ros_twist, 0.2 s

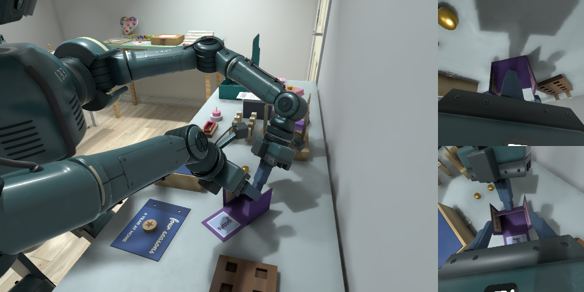R 476 124 85, 32 57 -76, 87 -49 1, 78. L 503 176 45, -25 -43 -87, 61 -77 21, 0. Base. Camera 590 -341 470, -29 81 -51, 95 32 -2

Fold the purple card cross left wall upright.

right_twist: {linear: {x: 0.000, y: 0.000, z: 0.000}, angular: {x: 0.00, y: 0.00, z: 0.00}}
right_gripper: {position: 0.078}
left_twist: {linear: {x: -0.030, y: -0.052, z: -0.070}, angular: {x: 0.00, y: 0.00, z: 0.00}}
left_gripper: {position: 0.000}
cmd_vel: {linear: {x: 0.000, y: 0.000}, angular: {z: 0.00}}
